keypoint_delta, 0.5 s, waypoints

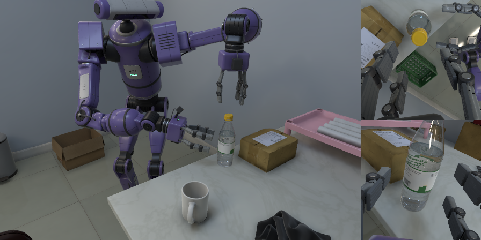R 115 458 858, 96 17 -24, -24 -1 -97, 88. L 183 288 855, 0 100 0, -100 0 -6, 61. Camera 569, 0 41 91, 100 0 0

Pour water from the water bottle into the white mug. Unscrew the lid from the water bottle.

R560516484499502489500500505 L499554499508500499490500498
